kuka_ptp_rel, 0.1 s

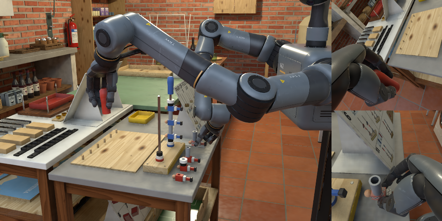R joints 106 37 -128 114 -97 78 48, 406 -198 55, 55 -16 -82, -50 -85 -17, 4, tips 16 33 123, 25 61 124, 6 45 64, -14 43 56. L joints 72 49 -32 69 88 -86 -26, 701 207 341, 0 1 -100, -55 83 0, 15, tips 17 -32 123, 25 -63 124, 6 -65 125, -14 -60 121. Torso joints 610. Base. Camera 520 1105 586, 2 -96 -29, -100 -2 0

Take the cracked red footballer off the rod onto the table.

R: PTP_REL {A1 -1.49, A2 -0.92, A3 -0.40, A4 -1.59, A5 -0.83, A6 -0.61, A7 0.11}
R: GRIP(0.0)
L: GRIP(0.0)
